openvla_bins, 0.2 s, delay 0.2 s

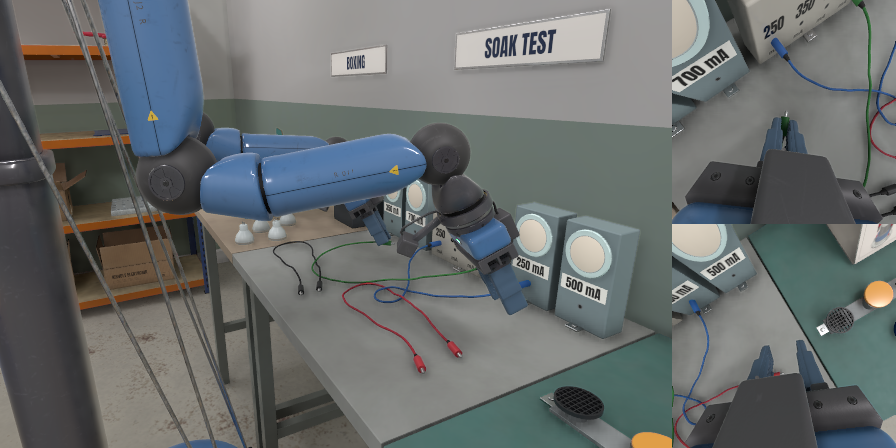R 234 98 623, 49 82 30, 10 29 -95, 35. L 109 32 1060, 48 87 8, -36 28 -89, 10. Base. Camera 392, -2 -96 -29

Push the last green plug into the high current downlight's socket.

124 131 133 129 155 138 95 133 125 135 127 101 120 1 128 128 128
